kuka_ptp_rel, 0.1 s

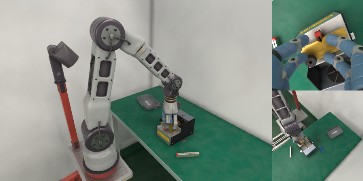R joints 10 7 130 0 43 -72, 682 -68 105, 0 0 -100, 47 88 0, 27, tips 18 -21 146, 18 22 147, -18 18 146, -18 -27 148. Torso joints 305. Base. Camera 119 -625 715, 48 74 -46, 83 -56 -3

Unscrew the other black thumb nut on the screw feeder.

PTP_REL {A1 0.78, A2 -0.19, A3 0.22, A4 -0.10, A5 -0.17, A6 -0.13}
GRIP(27.0)
